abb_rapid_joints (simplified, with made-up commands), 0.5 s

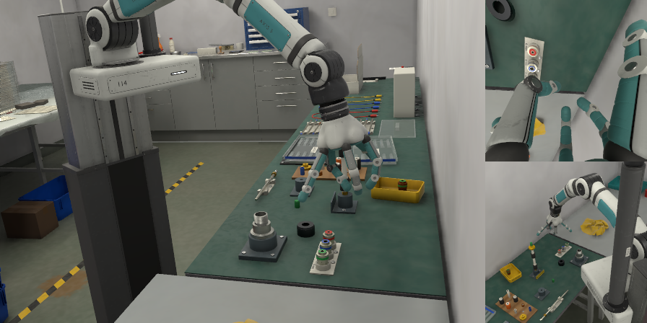R joints -10 65 65 1 35 18, 790 127 172, 26 5 -96, 96 -16 25, 39, tips 0 -27 147, 112 -36 129, 16 22 147, -16 22 146, -112 -36 130. Torso joints 861. Base. Camera 1376 -653 553, -74 60 -31, 66 75 -9
MoveAbsJ [-9.7,64.6,65.0,0.7,34.9,18.1], v10, fine, tool0;
g_MoveTo 38.9;
Set_thumb [0.0,-27.3,146.5];
Set_index [112.3,-36.4,129.3];
Set_middle [16.4,22.2,146.8];
Set_ring [-16.4,22.0,146.5];
Set_little [-112.4,-36.4,129.6];
Set_torso [861.1];
Set_base [0.0,0.0,0.0];

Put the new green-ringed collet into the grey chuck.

MoveAbsJ [-3.7,77.6,49.6,0.1,51.3,13.1], v300, fine, tool0;
g_MoveTo 39.1;
Set_thumb [0.0,-27.0,146.8];
Set_index [111.9,-36.7,129.5];
Set_middle [16.5,22.5,147.0];
Set_ring [-16.2,21.6,146.8];
Set_little [-112.7,-36.4,129.4];
